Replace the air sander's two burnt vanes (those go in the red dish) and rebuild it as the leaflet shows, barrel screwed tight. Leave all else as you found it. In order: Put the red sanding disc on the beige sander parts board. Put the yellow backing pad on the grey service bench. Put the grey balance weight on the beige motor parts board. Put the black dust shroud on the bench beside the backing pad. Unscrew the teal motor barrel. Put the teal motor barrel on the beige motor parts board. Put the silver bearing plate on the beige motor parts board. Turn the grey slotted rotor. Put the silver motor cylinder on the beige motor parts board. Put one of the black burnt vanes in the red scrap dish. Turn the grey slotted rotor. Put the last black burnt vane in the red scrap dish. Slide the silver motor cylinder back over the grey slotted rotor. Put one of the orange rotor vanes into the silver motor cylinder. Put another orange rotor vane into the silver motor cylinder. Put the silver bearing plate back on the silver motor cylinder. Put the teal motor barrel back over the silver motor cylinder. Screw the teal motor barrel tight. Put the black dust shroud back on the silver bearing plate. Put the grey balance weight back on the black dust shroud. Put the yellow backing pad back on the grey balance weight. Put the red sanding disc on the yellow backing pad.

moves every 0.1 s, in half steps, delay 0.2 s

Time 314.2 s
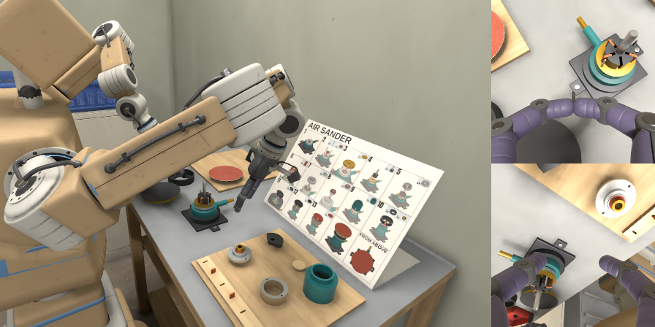C524 R500597413468594514460500408052t500465646i500534647e495524354 L450602461553585504507500400000t500508630i500494630e390515502

R496498500 L425500583499496520500
R485498510 L426502581499496520500
R475496523 L426504581499496520500
R457494543 L426510581501496519500e418530536
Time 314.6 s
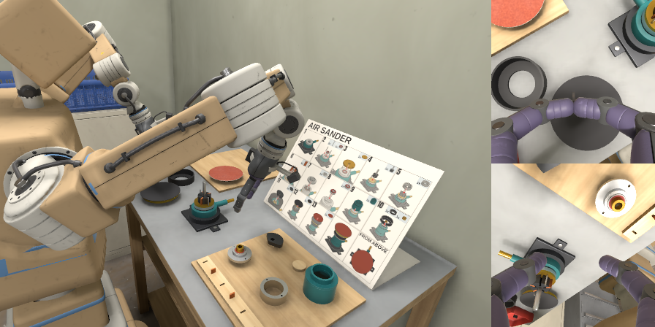C524 R499597413468594514460500408052t500465646i500534647e495524354 L435601479542591503509499400000t500508630i500494630e370519516

R442494560 L429512580501498519500e424532528
R432494568 L430518578499498520500e432536523
R432494570 L430524578499496520500
R433496567 L432536573500496518500
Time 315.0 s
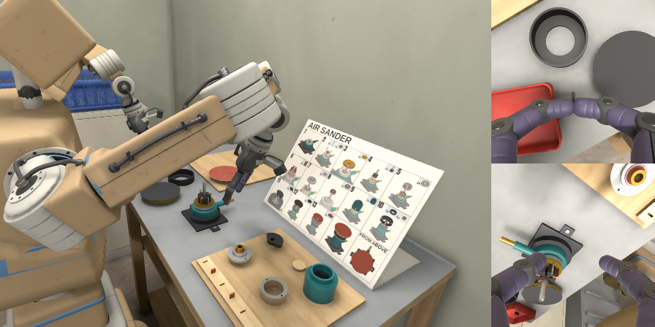C524 R487596426469594513461500408052t500465646i500534647e493525362 L417604498528596503511500401000t500508630i500494630e352527522

R438500562 L441548566500496518500
R453510547 L457562547501498516500
R473520526 L481568524501498512500
R488526510 L496556507
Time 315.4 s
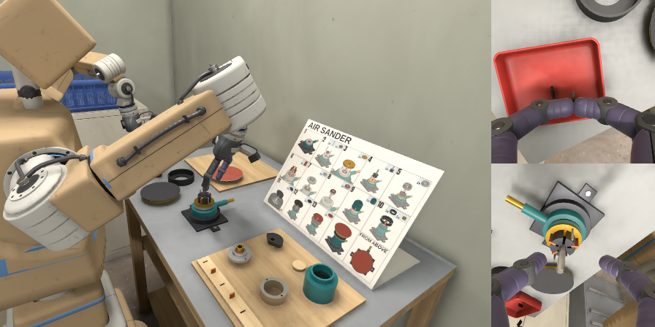C524 R475596439469594513461499408052t500465646i500534647e488526374 L405613511518598501513499401000t500508630i500494630e343537526

R496530500 L500538500
R497520496 L499518497
L499506497
L499498497
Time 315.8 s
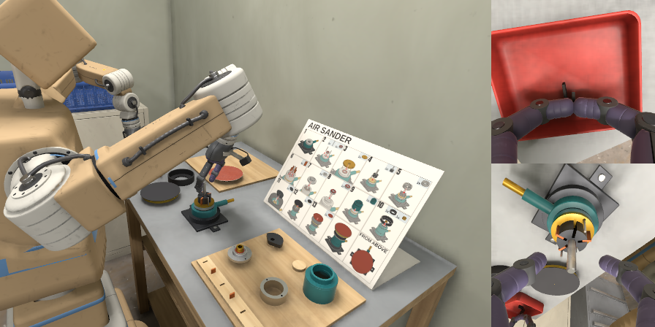C524 R473603441468594513460500408052t500465646i500534647e489530375 L404624513514599501514499401000t500508630i500494630e346540527

hold
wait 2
L500496496
L503496495e510490498
L503496495
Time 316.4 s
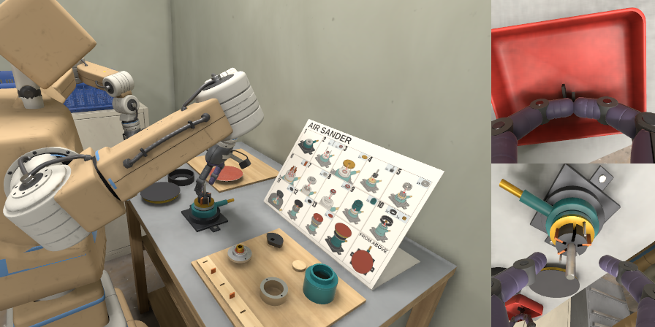C524 R473603441468594514460500408052t500465646i500534647e490530375 L404625513514599502514500401000t500508630i500494630e346541527

hold
hold
hold
R499516497 Lt500496497i500507496
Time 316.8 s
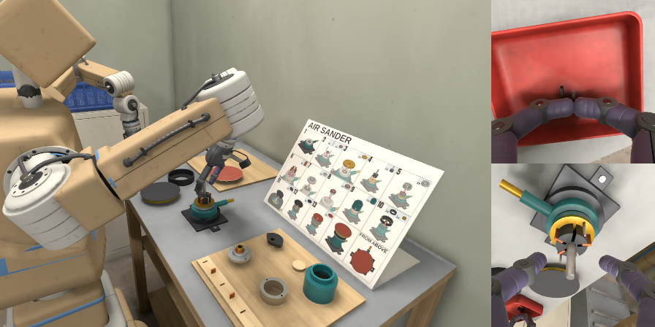C524 R473603441468594514460500408052t500465646i500534647e490530375 L405625513514599502514500401000t500508630i500494630e347539527

R500536496 Lt500499499i500502499
R500542496 L499496497t500501500i500499500
R501536498 Lt500504500i500496500
R502520505 Lt500505500i500494500
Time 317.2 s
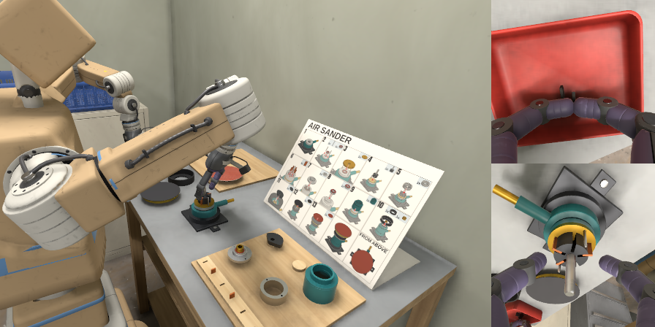C524 R473609441468594513461500408052t500465646i500534647e491534376 L405625513514599502514500401000t500508630i500494630e347539527

R503504511 L499494497
R501498507 L496474498
R497498501 L495452497502498501500
R486498497 L497430494500484504500
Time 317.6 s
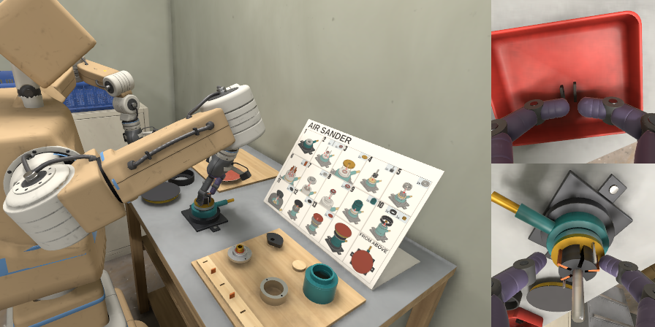C524 R474612443468594513461500408052t500465646i500534647e491535378 L404623513514599502514500401008t500513630i500488630e346539527

R473498495 L500418491498466508500e518444478
R469498495 L513416484495444513500e539424469
R474498493 L524424476493430517500e559418461
R487498491 L539438464491424518500e574428458
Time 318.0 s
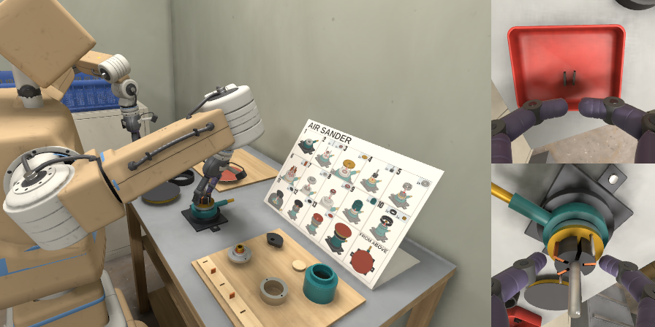C524 R469612443468594514461500408052t500465646i500534647e491536378 L405607512508600503537500407009t500513630i500488630e348528523

R497498489 L550450456487422516500e579450462
R499498488 L556466453485424512500
R499496488 L560478450484422510500e568486477
L558488449485424508500e558492481
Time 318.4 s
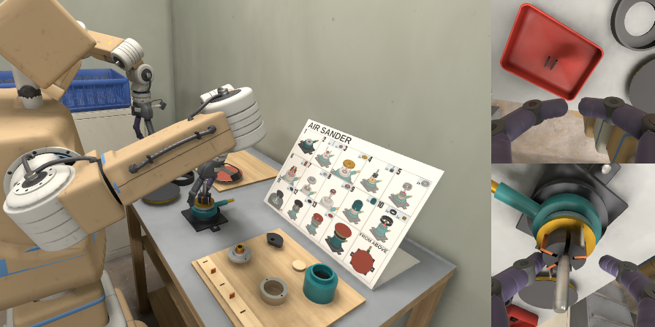C524 R468612441468594514460500408052t500465646i500534647e492536376 L415597503497600495581500442009t500513630i500488630e363516515

L558492449484424505500e548508491
R501498503 L560496446481422501500e536524505
R504498509 L561500448480422499500e527532514
R518498505 L558502449480424496500e518534518
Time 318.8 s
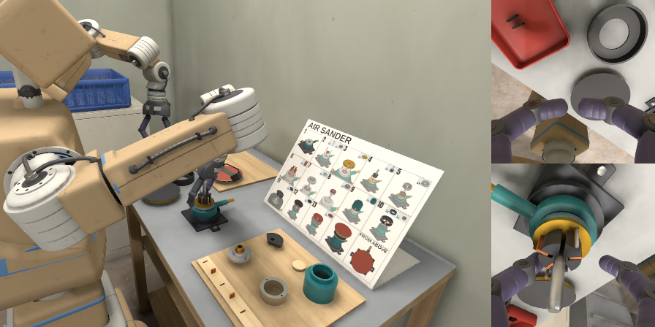C524 R468612441468594514460500408052t500465646i500534647e492536376 L428595492499598481600500495009t500513630i500488630e374517513

R531498496 L556504448480424494500e512542524
R534498486 L546502456486438493500
R526498480 L532498469490456493500
R512498481 L516496482494474495500
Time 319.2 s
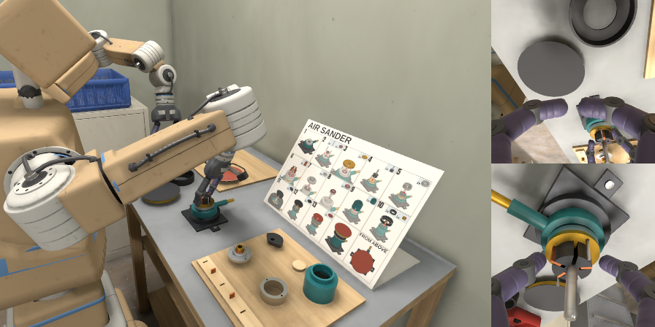C524 R474612441468594514460500408052t500465646i500534647e492536376 L440596482514595472589500546009t500513630i500488630e377524517

R498498486 L504498493
R491498491
R490498493
R492496494
